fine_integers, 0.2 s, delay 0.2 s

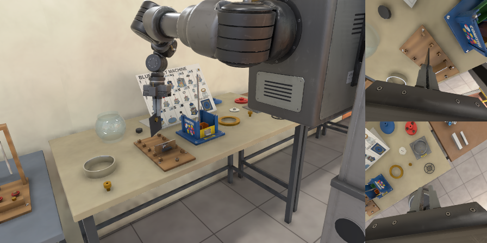R 425 -402 384, 19 -8 -98, -34 -94 1, 14. L 615 196 146, -12 17 -98, -81 -59 0, 3. Base. Camera -278 620 497, 79 -48 -37, -54 -84 -7
42487,-40155,38380,30328,-5260,3161,1395,61538,19638,14576,-27037,13779,2787,297,0,0,0

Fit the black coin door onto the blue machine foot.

42434,-40172,38305,30331,-5263,3165,1395,61500,18697,16865,-30413,5479,3139,0,1,0,2
